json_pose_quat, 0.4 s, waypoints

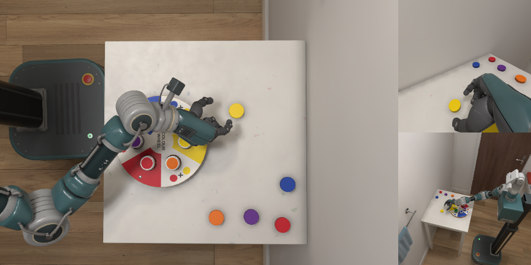R 613 -94 81, 49 40 -77, 62 -78 -1, 34, tips 15 13 124, 15 80 125, 6 44 74, -10 41 66, -21 39 59. Camera 589 -172 1052, -2 3 -100, 100 -4 -3
{"arm": {"position": [0.613, -0.094, 0.081], "rotation": [0.117, -0.889, -0.309, -0.317], "gripper": 0.034, "thumb": [0.015, 0.013, 0.124], "index": [0.015, 0.080, 0.125], "middle": [0.006, 0.044, 0.074], "ring": [-0.010, 0.041, 0.066], "little": [-0.021, 0.039, 0.059]}}

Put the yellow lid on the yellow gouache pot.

{"arm": {"position": [0.658, -0.089, 0.041], "rotation": [0.090, -0.910, -0.256, -0.313], "gripper": 0.035, "ring": [-0.010, 0.040, 0.065]}}
